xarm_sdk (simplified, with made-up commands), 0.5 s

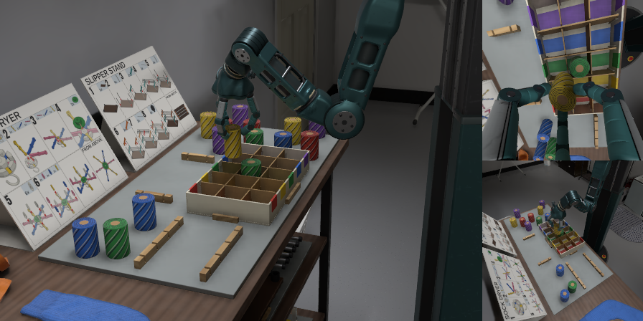R 421 -89 179, 5 -8 -100, -52 85 -9, 41, tips 0 -29 151, 24 14 151, -25 15 151. Base. Camera 341 1418 729, 4 -92 -39, -100 -3 -2
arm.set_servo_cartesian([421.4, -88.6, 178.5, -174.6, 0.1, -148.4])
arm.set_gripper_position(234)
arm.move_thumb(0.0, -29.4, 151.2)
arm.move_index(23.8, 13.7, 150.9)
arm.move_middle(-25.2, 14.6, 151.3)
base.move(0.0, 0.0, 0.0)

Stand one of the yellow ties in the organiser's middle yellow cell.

arm.set_servo_cartesian([397.7, -33.9, 147.4, -175.1, 0.0, -148.5])
arm.set_gripper_position(148)
arm.move_thumb(0.0, -23.2, 149.5)
arm.move_index(14.9, 9.8, 147.8)
arm.move_middle(-14.2, 7.5, 147.3)
base.move(-0.1, 0.0, 0.0)
